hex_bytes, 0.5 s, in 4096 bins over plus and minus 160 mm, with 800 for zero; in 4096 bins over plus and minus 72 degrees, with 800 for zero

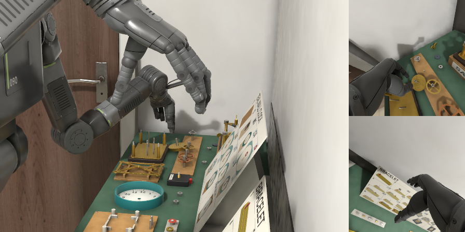R -18 187 714, 0 100 0, 99 0 -13, 96, tips 15 -12 123, 21 106 124, 4 106 125, -13 107 122, -28 104 102. L 4 543 1695, 19 98 -2, -10 0 -99, 8, tips 15 -31 124, 15 -64 125, 6 -44 74, -10 -40 66, -22 -39 60. Base. Camera 621, 1 28 96, 100 -2 0

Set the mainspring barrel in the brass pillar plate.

8007FC7FF8008008000008008008008008008008008008008008008008008008008207F28348008037EEE8A800800800800800800800800800800800800800800800800800800
